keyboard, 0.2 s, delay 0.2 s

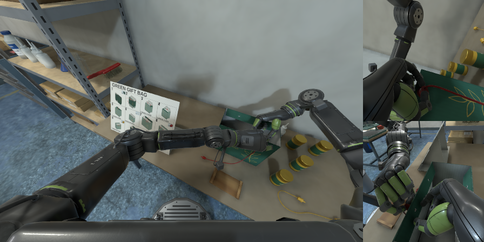R 333 441 278, -28 76 -59, -90 0 44, 15, tips 15 26 124, 15 68 126, 6 44 74, -10 40 66, -21 40 60. L 320 448 249, 68 63 38, -73 51 46, 3, tips 18 -33 107, 19 -58 108, 7 -45 62, -10 -43 56, -22 -42 51. Base. Head 0 50. Camera 1412, 0 77 64, 100 0 0

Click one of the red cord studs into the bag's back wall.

R> x1 L> d2 w3 x3
